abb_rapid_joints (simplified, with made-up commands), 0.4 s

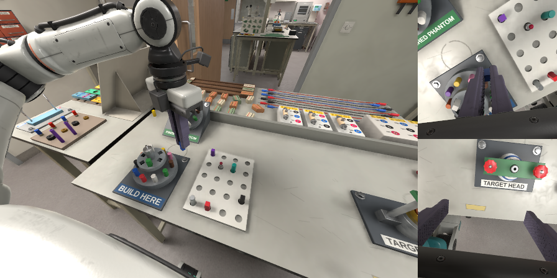R joints 132 67 -94 111 -60 116 -129, 337 -324 203, 0 0 -100, 0 -100 0, 128. L joints 107 50 -84 115 108 -102 47, 384 202 108, 1 -1 -100, -35 -94 0, 10. Torso joints 307. Base. Head 21 43. Camera 147 30 381, 68 27 -68, 36 -93 0
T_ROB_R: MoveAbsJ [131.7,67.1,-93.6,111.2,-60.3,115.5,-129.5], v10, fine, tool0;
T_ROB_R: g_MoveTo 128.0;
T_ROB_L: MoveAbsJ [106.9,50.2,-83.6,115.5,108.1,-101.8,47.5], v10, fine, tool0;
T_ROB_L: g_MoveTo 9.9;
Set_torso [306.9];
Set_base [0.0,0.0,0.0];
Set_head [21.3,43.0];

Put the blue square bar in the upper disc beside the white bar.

T_ROB_R: MoveAbsJ [131.7,67.1,-93.7,111.2,-60.4,115.5,-129.5], v10, fine, tool0;
T_ROB_L: MoveAbsJ [105.9,62.5,-81.2,121.8,108.7,-105.0,35.1], v200, fine, tool0;
T_ROB_L: g_MoveTo 0.0;
Set_base [-0.2,0.0,0.0];
